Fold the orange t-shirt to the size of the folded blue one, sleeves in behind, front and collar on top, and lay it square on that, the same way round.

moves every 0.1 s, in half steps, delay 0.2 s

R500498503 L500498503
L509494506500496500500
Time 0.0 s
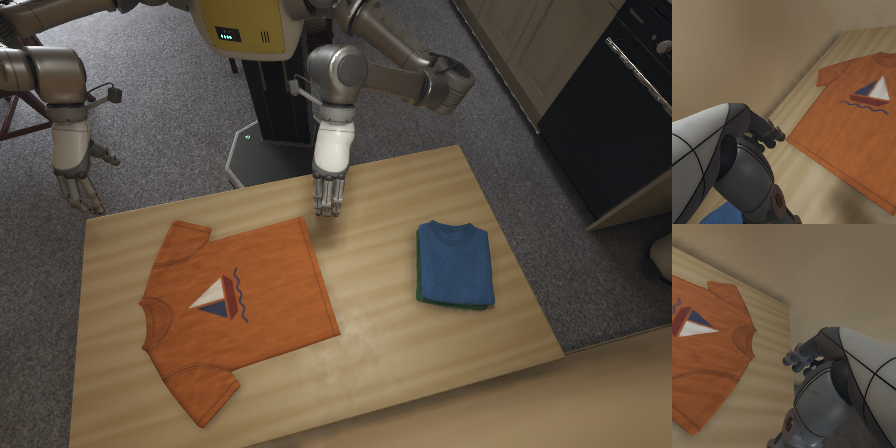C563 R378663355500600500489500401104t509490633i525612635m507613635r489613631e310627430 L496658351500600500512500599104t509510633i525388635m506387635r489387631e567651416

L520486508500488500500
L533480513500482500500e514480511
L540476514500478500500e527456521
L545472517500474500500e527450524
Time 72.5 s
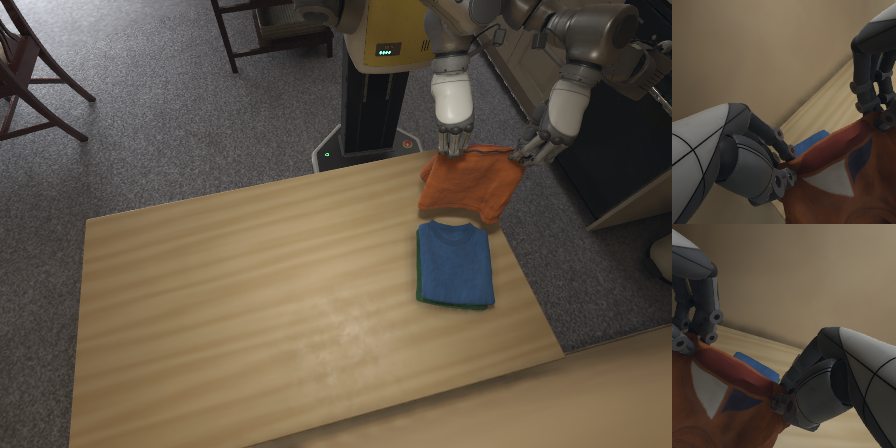C563 R563646366519598495494496400000t518547632i518564636m505560635r489556631e480554407 L595646362481598500518504598000t518451632i529440635m506439635r489445632e677645422

R501522510513498499500t503528485 L500520511511502497500t503472485
R500522508513498499500t503528485 L500522511511502497500t503472485
R499522507513496499500t503528485 L500524508513502499500t503472485
R500522506511496500500t503528485 L499522507513502499500t503472485
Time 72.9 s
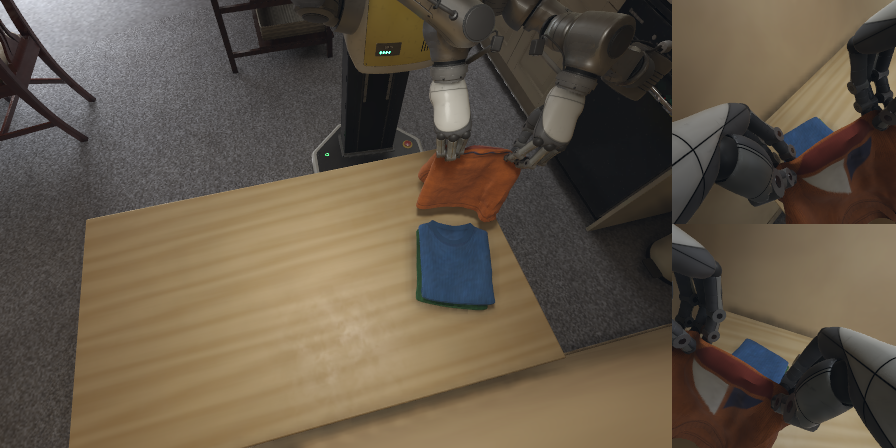C563 R563651369519598504496505400000t518547632i518564636m505560635r489556631e479557403 L595651365482598509520495598000t518451632i529440635m506439635r489445632e677646422

R500524506511498500500t503528485 L499520507511502497500t503472485
R500522506510498499500t503528485e498518482 L500520506508500497500t503472485
R500520500510496499500t503528485e496520482 L499520501510500499500t503472485
R499518493510496499500t503528485e496524479 L497518497510502499500t503472485
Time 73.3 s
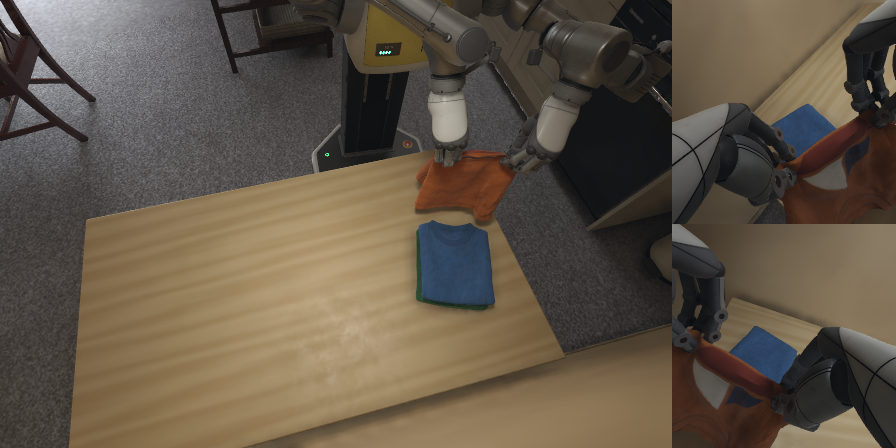C563 R564656370519597513498514401000t518547632i518564636m505560635r489556631e479561399 L596656367484597518521486597000t518451632i529440635m506439635r489445632e677647422

R497518492510498499500t503528485 L497516494508502497500t503472485
R497514494507498499500t503528485 L497512494507500499500t503472485
Rt503528485 L499506499t503472485
R499498501t503528485 Lt503472485
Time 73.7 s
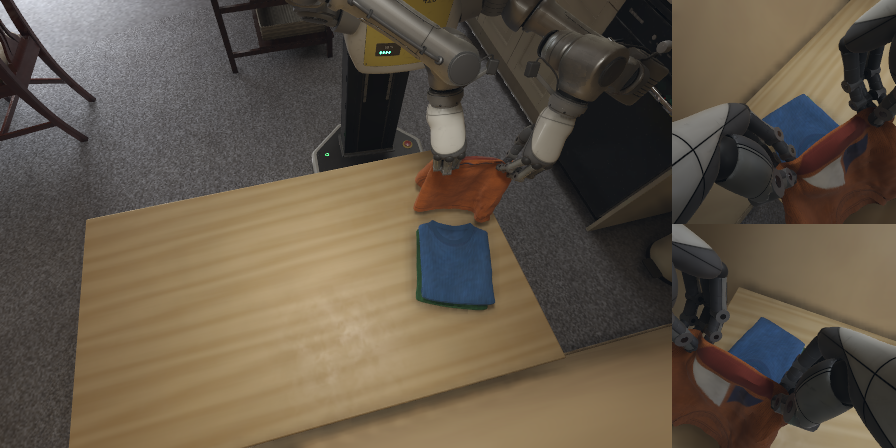C563 R564661369519596521501521402000t518547632i518564636m505560635r489556631e478565395 L596661366485596525521479595000t518451632i529440635m506439635r489445632e675648421

R500496503500500500500t503528485 Lt503472485
Rt503528485 Lt503472485
Rt503528485 Lt503472485
Rt503528485 Lt503472485
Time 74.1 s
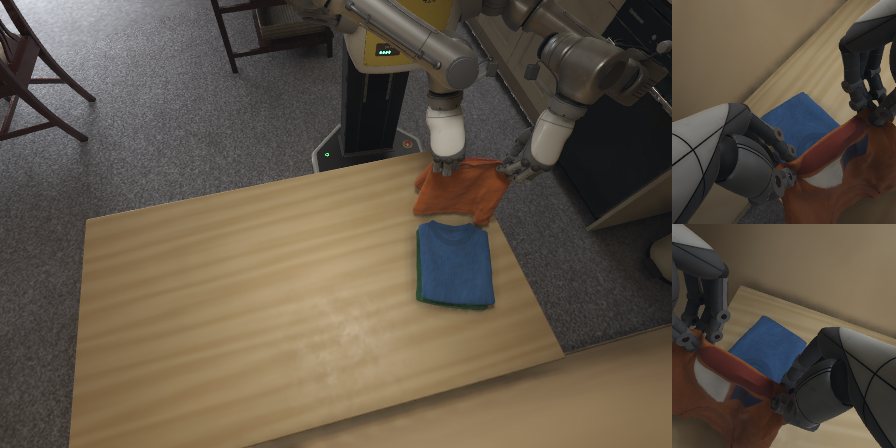C563 R564661369519596522501522402000t518547632i518564636m505560635r489556631e477566394 L596661366485596525521478595000t518451632i529440635m506439635r489445632e675648421

Rt503528485 Lt503472485
Rt503528485 Lt503472485
Rt503528485 Lt503472485
Rt503528485 Lt503472485
